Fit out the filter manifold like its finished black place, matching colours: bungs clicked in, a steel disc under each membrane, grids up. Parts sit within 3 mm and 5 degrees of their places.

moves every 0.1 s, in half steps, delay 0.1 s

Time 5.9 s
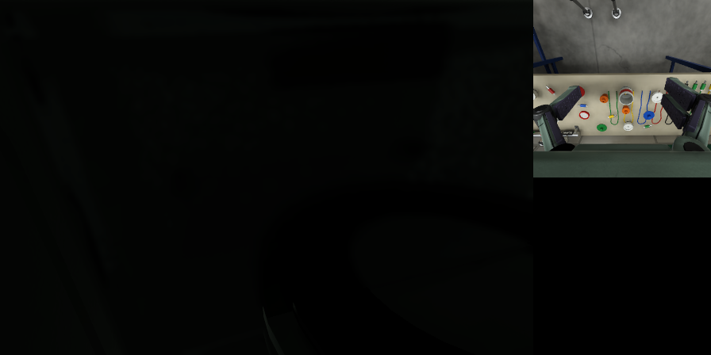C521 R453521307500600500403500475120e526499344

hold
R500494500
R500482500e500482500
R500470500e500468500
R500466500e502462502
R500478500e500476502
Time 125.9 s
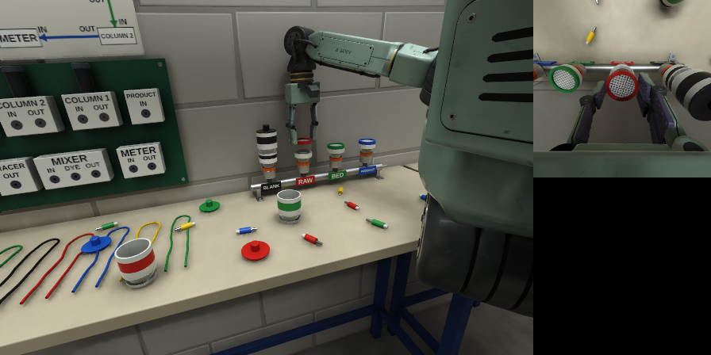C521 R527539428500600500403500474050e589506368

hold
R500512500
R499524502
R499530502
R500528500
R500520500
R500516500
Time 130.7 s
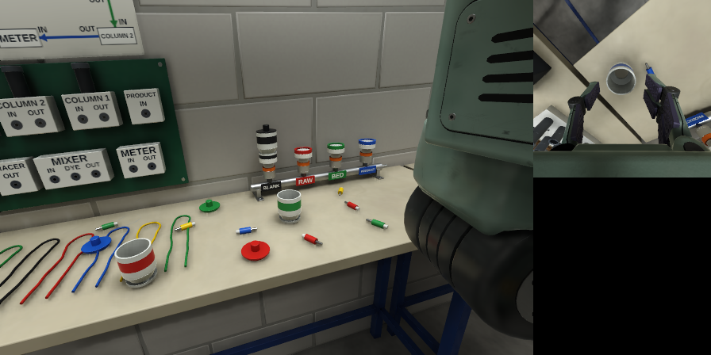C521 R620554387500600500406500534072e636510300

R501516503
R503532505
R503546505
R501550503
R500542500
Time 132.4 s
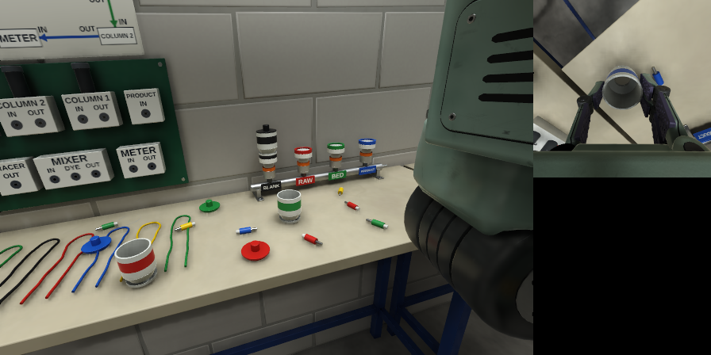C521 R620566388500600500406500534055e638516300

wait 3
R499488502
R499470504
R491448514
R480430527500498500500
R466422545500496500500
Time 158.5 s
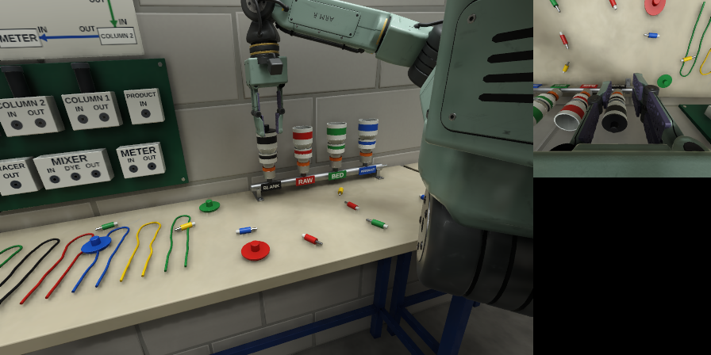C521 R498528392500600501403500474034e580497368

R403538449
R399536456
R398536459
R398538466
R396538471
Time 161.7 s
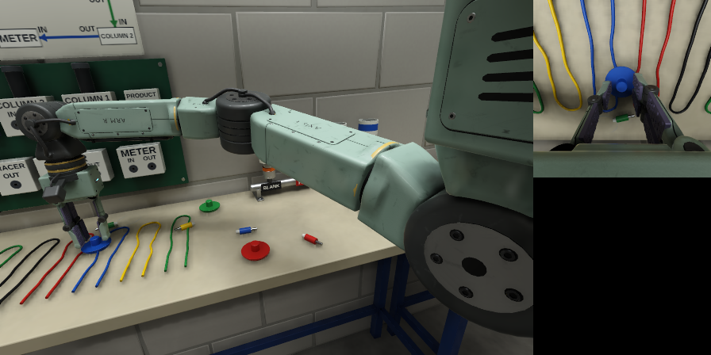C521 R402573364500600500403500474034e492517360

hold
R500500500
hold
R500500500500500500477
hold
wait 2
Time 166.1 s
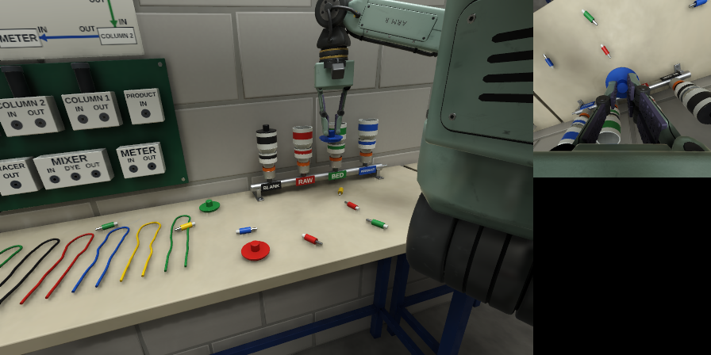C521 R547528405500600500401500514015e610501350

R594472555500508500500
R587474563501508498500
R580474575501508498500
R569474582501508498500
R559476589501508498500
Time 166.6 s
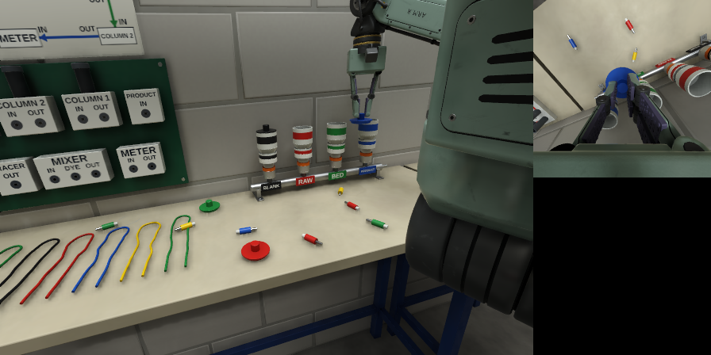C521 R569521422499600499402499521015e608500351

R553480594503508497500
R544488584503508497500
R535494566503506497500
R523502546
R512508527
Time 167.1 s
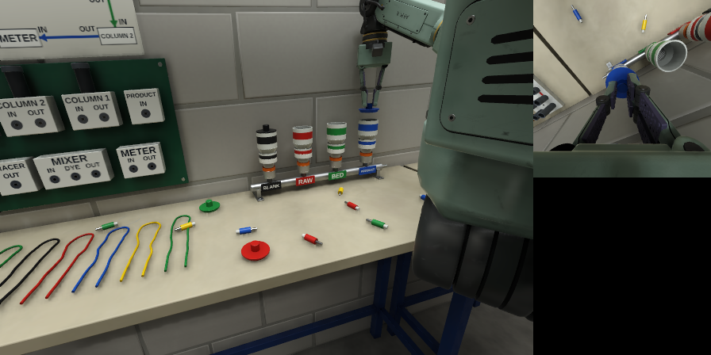C521 R580518441500600499404500527015e594498362

hold
hold
R497500501
hold
hold
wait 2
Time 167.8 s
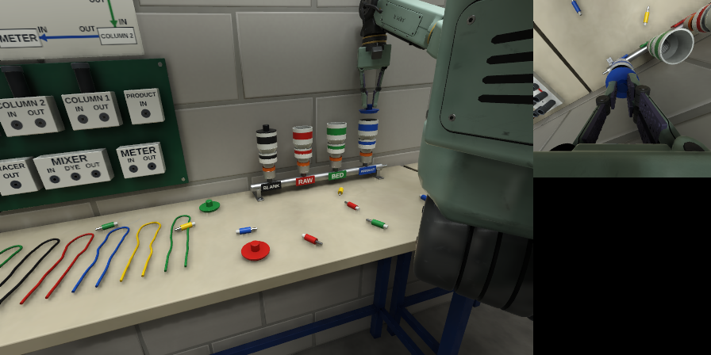C521 R580519442500600500404500527015e593498362

R502512501
R502526501
R502530501
R500524500
R501516498
R501514498
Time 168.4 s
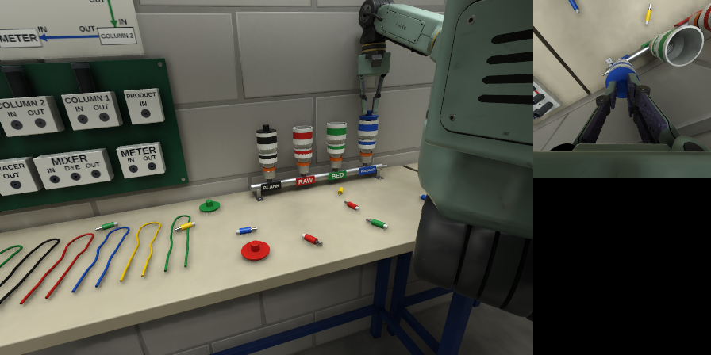C521 R580525442500600500404500527015e597501361

R500508500
hold
hold
R500502500500502500518
hold
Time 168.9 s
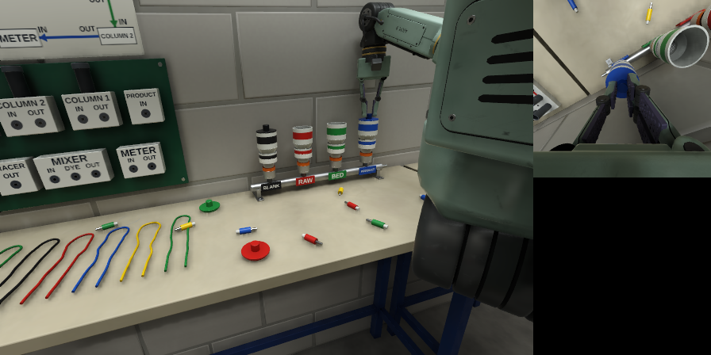C521 R580526442500600500404500527016e597502361

hold
hold
hold
hold
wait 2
R498480499
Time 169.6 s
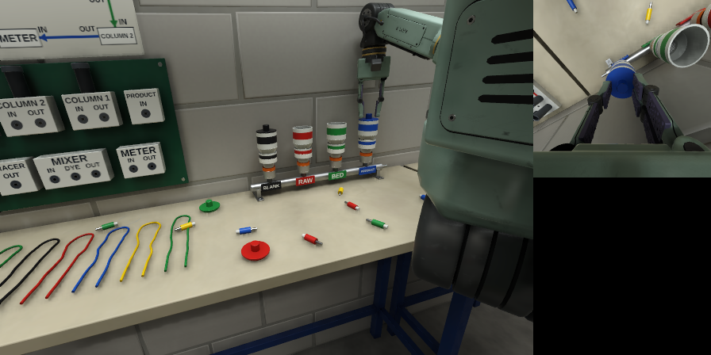C521 R580526442500600500404500527034e597502361

R491460495500498500500
R473448478500496500500e488468492
R451450463500492500500e499460478
R432474445500490500500
R420504437500488500500
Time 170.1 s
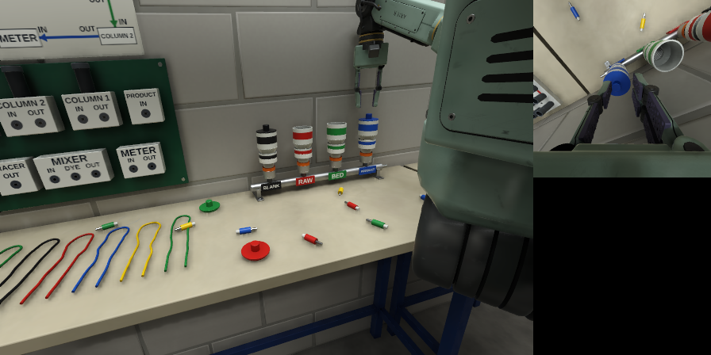C521 R573516437500600500403500524034e597494358

R415526432499488502500
R417532434499488502500
R413534433497488501500
R412534435497488501500
R409536438497488501500
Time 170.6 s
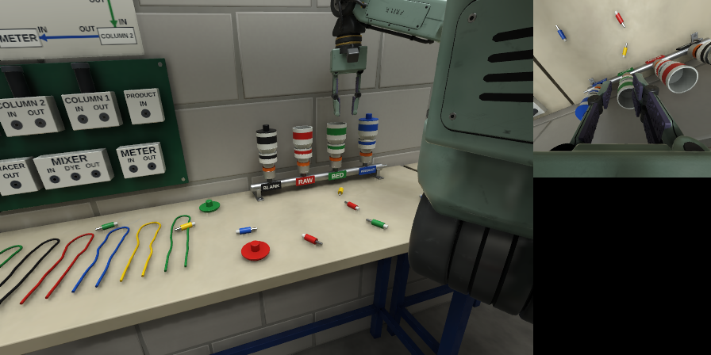C521 R551523419501600501401501513034e603497354

R407536444499488502500
R403536451499488502500
R399536456499488502500
R396536463497488501500e460502531
R394536469499488502500
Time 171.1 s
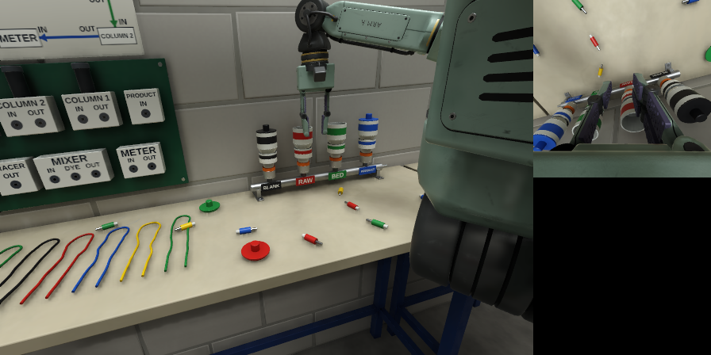C521 R527532406501600501400501502034e597498359

R396536478499488502500
R394536483499488502500
R393536492499488502500
R392534495499488502500
R392534502500488500500
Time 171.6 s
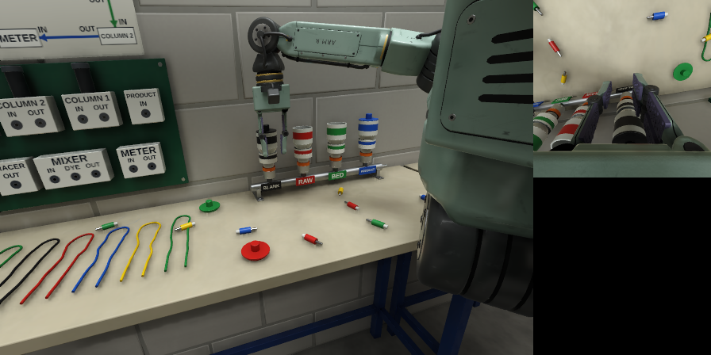C521 R500541401500600500400500492034e579500370

R391534506502488501500
R390534507501488503500
R394536509501488503500
R398542508500488500500
R404550508502488501500
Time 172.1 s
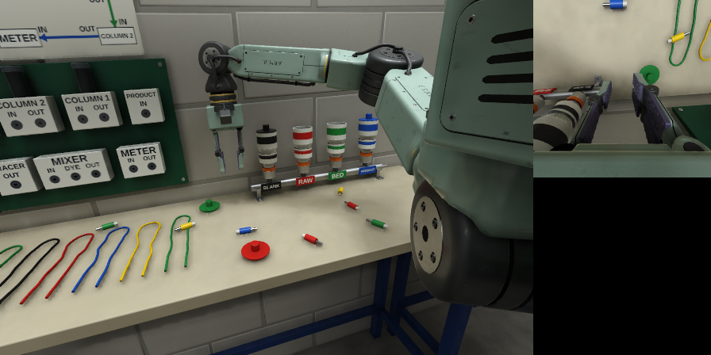C521 R471551402501600500402501481034e554505377

R426556507501490503500
R452558505501492503500
R478546503
R491530501
R497514501
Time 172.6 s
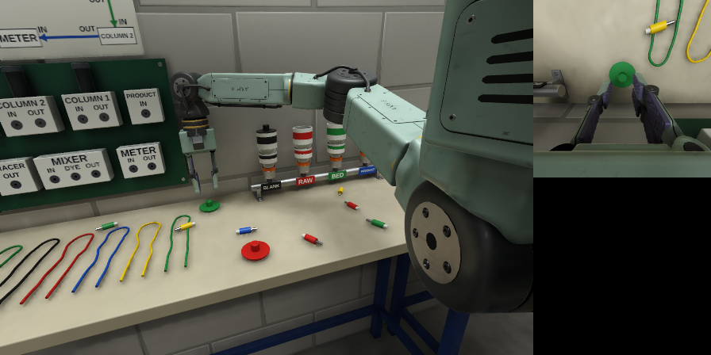C521 R457564403500600500403500474034e544512379

hold
hold
hold
hold
R503512499
R504526499
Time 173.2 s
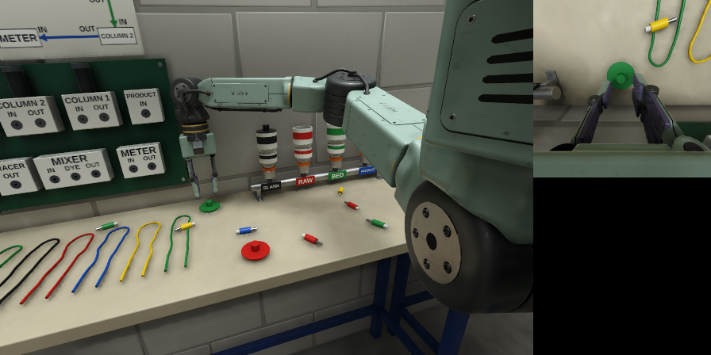C521 R457565403500600500403500474034e544512380

R504536499
R502536501
R500530500
R500520500
hold
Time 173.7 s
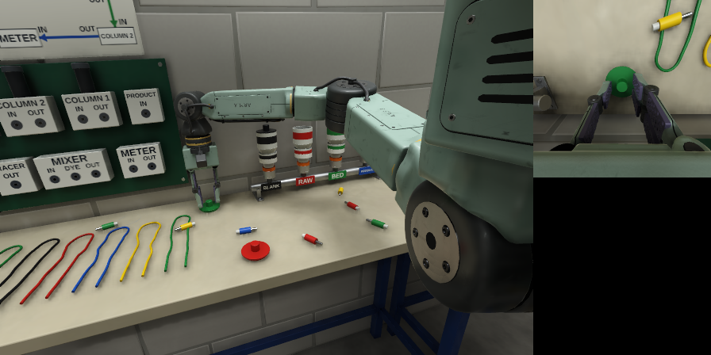C521 R458573403500600500403500474034e545516380

hold
hold
R500500500500500500477
hold
hold
hold
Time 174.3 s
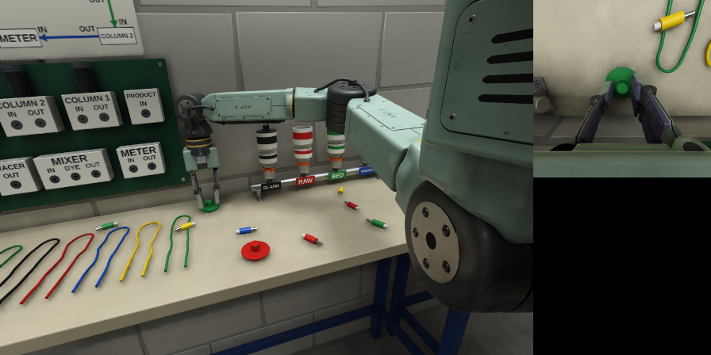C521 R458574403500600500403500474022e545516381

hold
hold
hold
R500500500500500500494
hold
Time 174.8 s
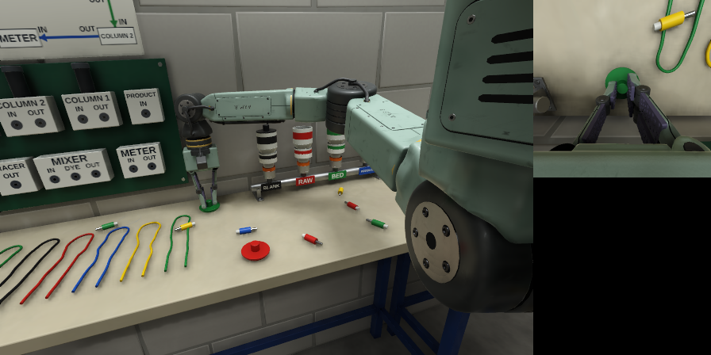C521 R458574403500600500403500474016e545516381

hold
R500490500
R500472500
R500446500
R500420500500502500500e494456487
R504402499500504500500
R515396499500506500500
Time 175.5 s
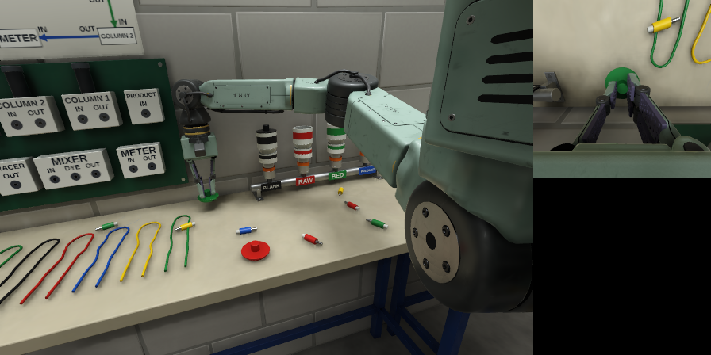C521 R458561403500600500403500475016e544508378

R536400499
R561416499501506498500
R583434498501506498500
R598452497498506499500
R606466498498506499500
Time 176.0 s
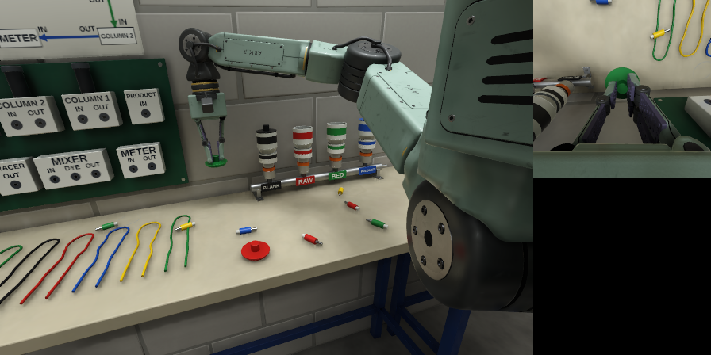C521 R472539402500600501402500480016e558498374

R610474499498506499500
R608476498498504499500
R610474499498504499500
R611474501499506497500
R608476505499506497500e578492461
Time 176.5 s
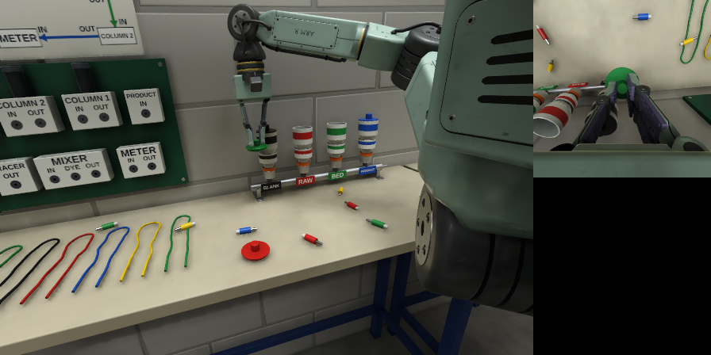C521 R500531402499600500401499485016e582497367

R608476511501506498500
R606474517500506500500
R605474527498506499500
R602474536498506499500
R595474549501506498500
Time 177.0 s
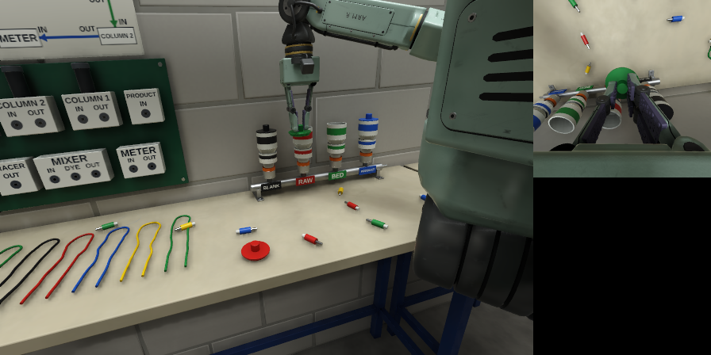C521 R528525407500600500400499490016e598497358

R587474563501506498500
R575478578
R566480587501504498500
R554486584501506498500
R542492571
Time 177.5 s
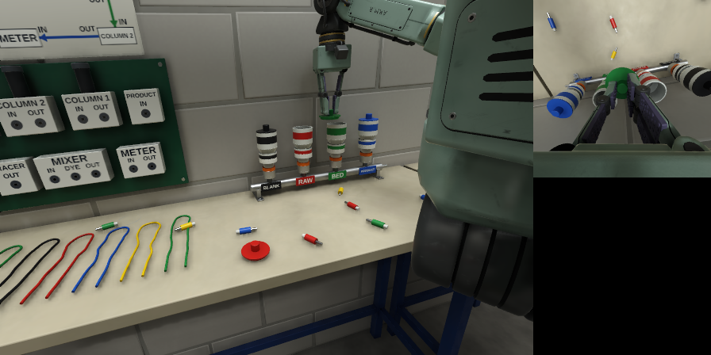C521 R548518425499600499400499495016e595497361

R529502552503502499500
R518508534
R509508518
R500504506
hold
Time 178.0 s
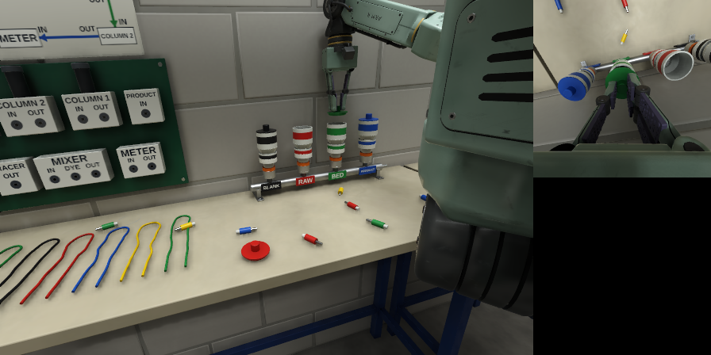C521 R554519435500600500400500496016e591497363

hold
R500500500
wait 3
R500514500
R500528500
R502532501
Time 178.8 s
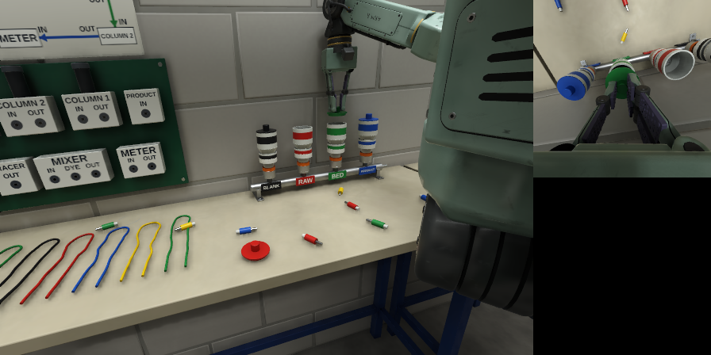C521 R554521435500600500400500496016e593499363

R502528501
R502520501
R500516500
R500510500
hold
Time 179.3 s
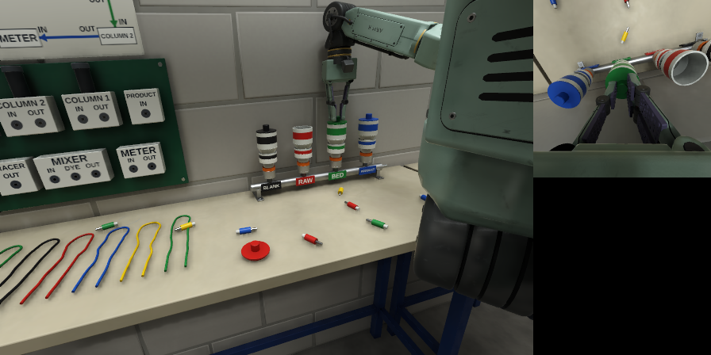C521 R554527435500600500400500496016e595501363

hold
R500502500500500500518
hold
hold
hold
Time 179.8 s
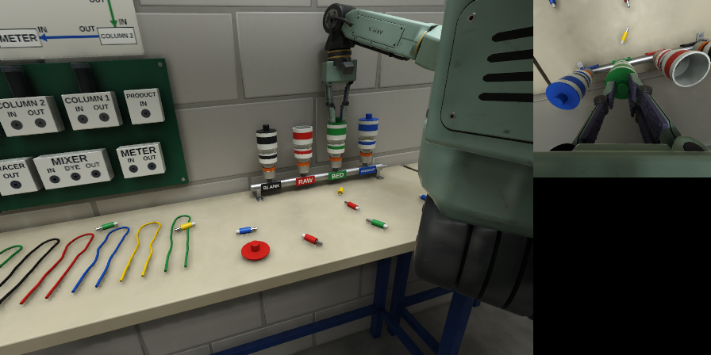C521 R554527435500600500400500496028e595501363

hold
hold
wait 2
R498480499
R494462494
R479448474
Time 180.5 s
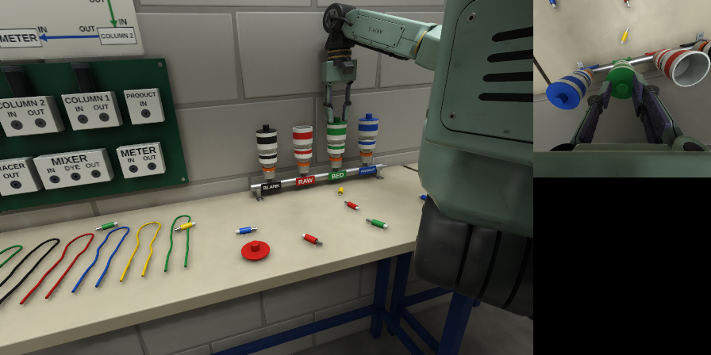C521 R554525435500600500400500496034e594499363

R465450453500496500500
R451476433500494500500
R440506421500494500500e527492477
R438528416500494500500
R436536413498494499500
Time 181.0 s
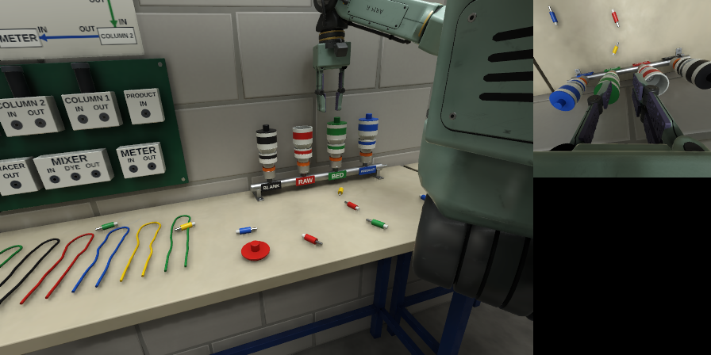C521 R542519420500600501400500492034e598496358

R436540415497494501500
R437538418497494501500
R436538413499494502500
R438538414499494502500
R436540413497494501500
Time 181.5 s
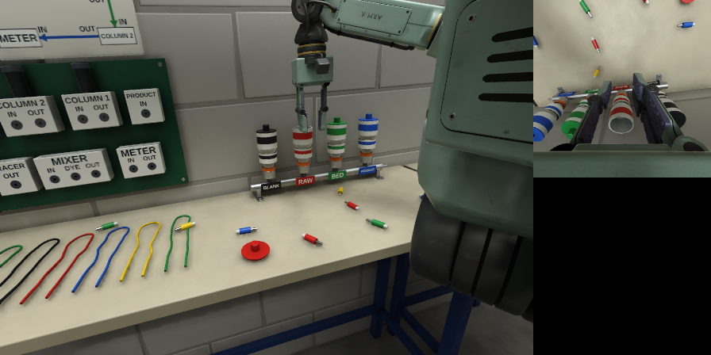C521 R526529398501600501401501487034e601498357

R435540417497494501500e489496507
R435538417497494501500
R436538415497494501500
R436538415497494501500
R436540415499494502500e460510531
